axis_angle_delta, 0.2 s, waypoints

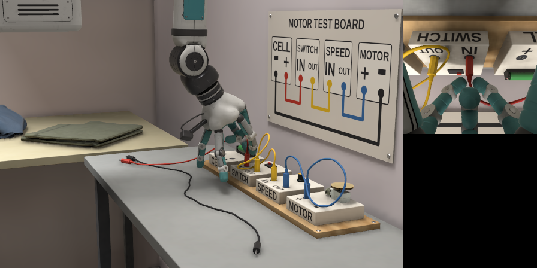R 541 -38 77, 55 0 -84, 67 59 44, 84, tips 0 -116 131, 111 -36 129, 5 12 147, 12 -17 93, -14 -1 147. Base. Camera -40 -1259 383, 35 92 -20, 93 -36 -1

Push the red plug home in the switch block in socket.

position: -0.1 0.0 -0.1; rotation: 0.06 1.00 0.03 0.1; gripper: 9.2; thumb: 0.0 -0.8 -0.7; index: 0.0 0.0 0.0; middle: 0.4 0.4 -0.1; ring: 0.0 0.0 -0.1; little: -0.5 -0.3 -0.1
base: 0.0 -0.1 0.0
